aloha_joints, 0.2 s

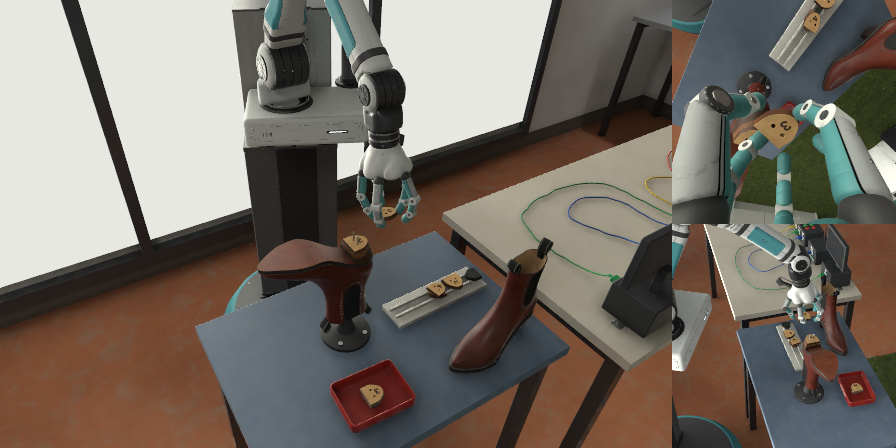R joints -24 15 116 1 40 13, 515 212 326, 14 8 -99, 97 17 15, 72, tips 0 -44 147, 27 -7 150, 26 36 147, -26 36 147, -27 -6 150. Torso joints 748. Base. Camera 1348 49 951, -79 5 -62, 7 100 0
[-0.427, 0.255, 2.018, 0.023, 0.706, 0.232, 0.45, 0.000, -0.044, 0.147, 0.027, -0.007, 0.150, 0.026, 0.036, 0.147, -0.026, 0.036, 0.147, -0.027, -0.006, 0.150, 0.748, 0.000, 0.000, 0.000]

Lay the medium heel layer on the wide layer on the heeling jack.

[-0.335, 0.331, 1.879, 0.008, 0.895, -0.031, 0.45, 0.000, -0.044, 0.147, 0.011, -0.005, 0.145, 0.025, 0.036, 0.147, -0.026, 0.036, 0.147, -0.012, -0.005, 0.145, 0.748, 0.000, 0.000, 0.000]
